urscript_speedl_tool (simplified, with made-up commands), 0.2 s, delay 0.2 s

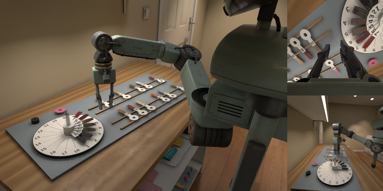R -141 426 765, 1 100 -6, -96 -1 -28, 30. Base. Camera 518, 1 45 89, 100 -3 0

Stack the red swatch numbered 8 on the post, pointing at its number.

speedl(in_tool([0.007, -0.242, 0.048, 0.07, 0.00, -0.95]), a=5)
rq_move(191)
set_base([0.000, 0.000, 0.00])
